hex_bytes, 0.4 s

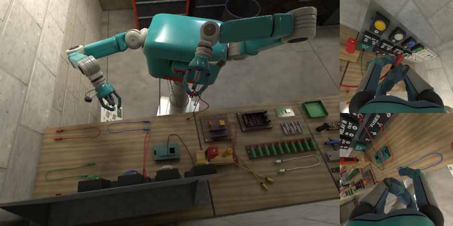R -254 751 373, 35 79 -50, -22 59 78, 0, tips 0 22 80, 15 0 123, 0 -7 98, -15 0 123. L 87 536 329, -27 43 -86, -13 -90 -41, 0, tips 0 -22 80, 12 0 123, 0 8 98, -10 0 122. Base. Camera 1860, 1 91 42, 100 -1 0

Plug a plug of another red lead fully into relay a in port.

800800800800800800FFF8008008008008008008008008008008008007C68068318078077EFFFF800800800800800800800800800800800800800800800
